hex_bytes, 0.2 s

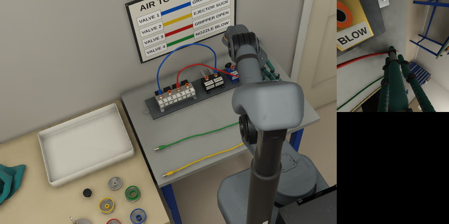R 272 1374 1086, 56 82 -12, 57 -28 77, 28. Base. Camera 1403, -10 81 57, 99 13 0

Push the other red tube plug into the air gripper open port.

7FB80686C8097F8800D18800800800
